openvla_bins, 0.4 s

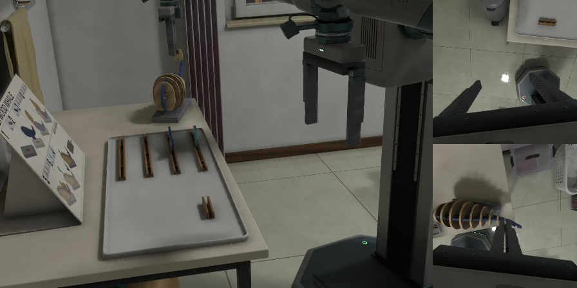R -159 -336 2033, 6 93 36, 18 -37 91, 5. L 217 -31 1058, 5 93 36, -39 -32 86, 128. Base. Camera 1353, -5 -93 -36

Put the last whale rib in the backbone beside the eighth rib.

128 129 129 129 127 128 0 128 128 128 128 128 128 255 128 128 128
